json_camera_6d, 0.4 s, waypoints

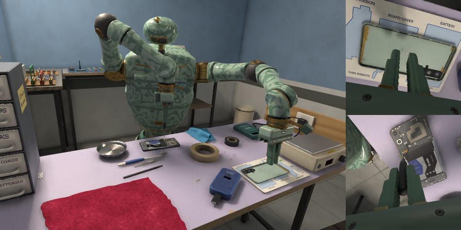R -34 17 878, -6 94 33, 13 33 -93, 11. L 335 153 703, -1 97 24, -88 10 -47, 12. Base. Camera 419, 5 -94 -34
{"right": {"position": [-0.034, 0.017, 0.878], "rotation": [0.990, 0.011, 0.142, 0.130, 0.334, -0.934], "gripper": 0.011}, "left": {"position": [0.335, 0.153, 0.703], "rotation": [0.476, 0.216, -0.853, -0.879, 0.101, -0.465], "gripper": 0.012}, "base": [0.000, 0.000, 0.000]}

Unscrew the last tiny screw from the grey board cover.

{"right": {"position": [-0.033, 0.016, 0.879], "rotation": [0.985, 0.112, -0.133, -0.163, 0.321, -0.933], "gripper": 0.000}, "left": {"position": [0.335, 0.153, 0.703], "rotation": [0.476, 0.215, -0.853, -0.879, 0.101, -0.466], "gripper": 0.012}, "base": [0.000, 0.000, 0.000]}
